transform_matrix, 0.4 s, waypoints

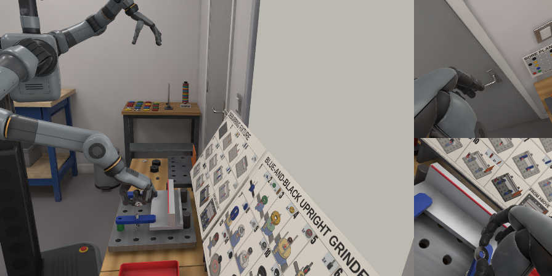R 320 -602 920, 0 -2 -100, 96 -29 0, 8, tips 17 28 108, 25 62 109, 6 44 66, -13 42 58. L 511 33 1384, 0 0 -100, -100 0 0, 96, tips 17 13 122, 29 -106 123, 6 -107 125, -18 -107 121. Base. Camera 159 -1385 1412, 41 85 -32, 91 -42 4
right matrix: 0.291 0.957 -0.003 0.320 0.957 -0.291 -0.021 -0.602 -0.021 0.003 -1.000 0.920; gripper: 0.008; thumb: 0.017 0.028 0.108; index: 0.025 0.062 0.109; middle: 0.006 0.044 0.066; ring: -0.013 0.042 0.058
left matrix: -0.001 -1.000 0.000 0.511 -1.000 0.001 0.000 0.033 0.000 0.000 -1.000 1.384; gripper: 0.096; thumb: 0.017 0.013 0.122; index: 0.029 -0.106 0.123; middle: 0.006 -0.107 0.125; ring: -0.018 -0.107 0.121
base: 0.000 0.000 0.000

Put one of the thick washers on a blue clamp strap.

right matrix: 0.304 0.953 0.002 0.309 0.952 -0.304 -0.025 -0.624 -0.023 0.009 -1.000 0.907; gripper: 0.000; thumb: 0.017 0.032 0.106; index: 0.025 0.058 0.108; ring: -0.013 0.041 0.059
left matrix: -0.001 -1.000 0.002 0.512 -1.000 0.001 0.000 0.033 0.000 -0.002 -1.000 1.384
